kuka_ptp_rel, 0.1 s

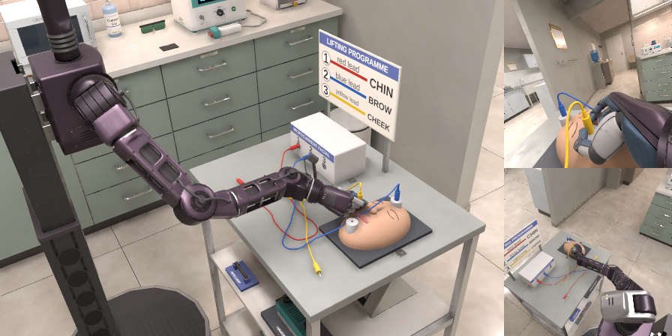R joints 23 38 -22 72 -28 -49 146, 607 -453 83, 87 -7 -49, 0 -99 15, 6, tips 18 26 90, 15 52 91, 6 38 53, -9 36 46, -18 35 42. Torso joints 732. Base. Camera -94 -1254 938, 36 74 -57, 87 -48 -8

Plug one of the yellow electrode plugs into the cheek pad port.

GRIP(8.0)
SET_thumb({thumb_x -0.5, thumb_y -1.6, thumb_z -0.6})
SET_index({index_x -0.3, index_y 2.6, index_z 0.6})
